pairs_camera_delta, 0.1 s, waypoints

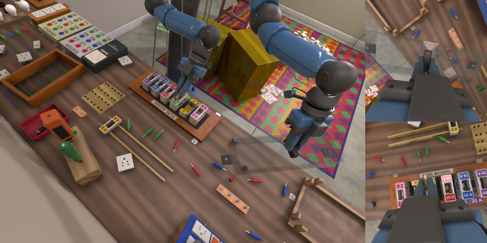R -9 -118 724, -46 80 39, -78 -57 25, 13. L 337 73 561, -6 78 62, -99 4 -15, 18. Base. Camera 1529, 11 -52 -85

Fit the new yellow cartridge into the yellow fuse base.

R: position x=+24 y=+9 z=+5 rotation rx=+0.5 ry=-1.8 rz=-3.3 grip=-13 | L: position x=-1 y=-2 z=+0 rotation rx=-0.4 ry=+0.4 rz=+0.6 grip=-18 | base forward=+0 left=+1 turn_left=+0.0
